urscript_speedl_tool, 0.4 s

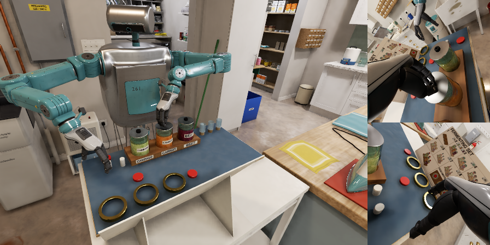R -288 455 508, 0 100 0, 91 0 -42, 96, tips 15 -12 123, 21 101 126, 4 106 125. L -74 421 752, 0 100 0, 37 0 93, 13, tips 15 -32 125, 21 -60 125, 4 -60 126. Base. Camera 1480, 2 49 87, 100 -4 0

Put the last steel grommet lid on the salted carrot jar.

speedl(in_tool([0.000, 0.000, 0.000, 0.00, 0.00, 0.00]), a=5) # right
rq_move(0) # right
set_thumb([0.000, 0.000, 0.000]) # right
set_index([0.000, 0.000, 0.000]) # right
set_middle([0.000, 0.000, 0.000]) # right
speedl(in_tool([-0.004, -0.003, -0.037, 0.00, 0.00, -0.02]), a=5) # left
rq_move(203) # left
set_thumb([-0.002, 0.011, 0.001]) # left
set_index([0.000, -0.012, 0.001]) # left
set_middle([0.000, -0.011, 0.001]) # left
set_base([0.000, 0.000, 0.000])
